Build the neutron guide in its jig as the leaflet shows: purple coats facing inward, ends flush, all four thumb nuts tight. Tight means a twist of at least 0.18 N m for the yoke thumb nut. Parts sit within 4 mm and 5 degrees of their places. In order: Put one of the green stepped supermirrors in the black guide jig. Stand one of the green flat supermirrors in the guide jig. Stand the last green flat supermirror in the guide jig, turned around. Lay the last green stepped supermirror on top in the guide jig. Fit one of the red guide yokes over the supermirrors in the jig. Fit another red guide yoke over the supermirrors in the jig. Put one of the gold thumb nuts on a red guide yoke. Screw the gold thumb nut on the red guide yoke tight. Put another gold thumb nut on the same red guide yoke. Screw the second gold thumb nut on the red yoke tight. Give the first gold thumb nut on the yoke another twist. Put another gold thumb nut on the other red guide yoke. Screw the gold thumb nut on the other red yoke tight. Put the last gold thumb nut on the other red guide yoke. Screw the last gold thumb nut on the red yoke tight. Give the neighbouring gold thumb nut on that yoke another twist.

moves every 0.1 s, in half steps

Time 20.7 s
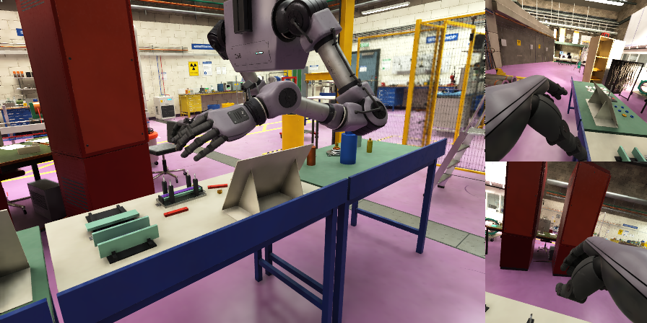C516 R421570584437577511456454577022t515528623i522565625m505565625r489540566l473538559e528530603 L476539413430566526553524581096t515512623i526395624m505394625r484394622l460398603e592535460

R502492498503498526500t500506499i500497500m500497499r500500499l500500499
R502494498501500518500t500496501i500503501m500503501r500500501l500500501
Rt500497501
hold
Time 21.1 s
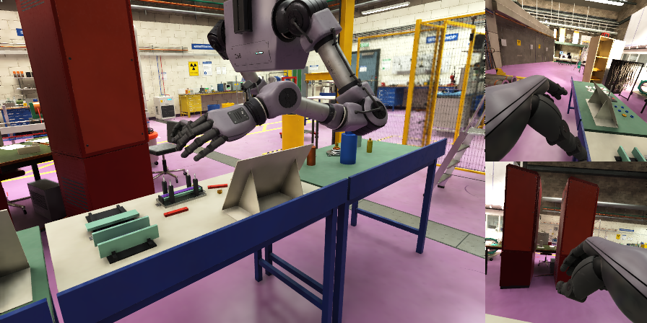C516 R421568584427567512463447576022t515529624i522565625m505566625r489540566l473538559e529530604 L476539413430566526553524581096t515512623i526395624m505394625r484394622l460398603e592535460

hold
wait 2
R498500502
hold
R500500502
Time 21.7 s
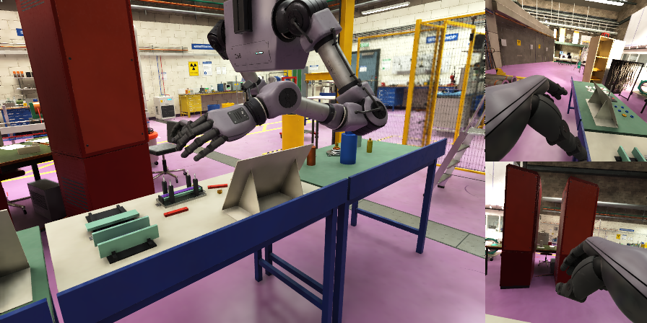C516 R421568584427568512463447576024t515527624i522566625m505566625r489540566l473538560e528530605 L476539413430566526553524581096t515512623i526395624m505394625r484394622l460398603e592535460

hold
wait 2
B504504503
B512512508
B521521515
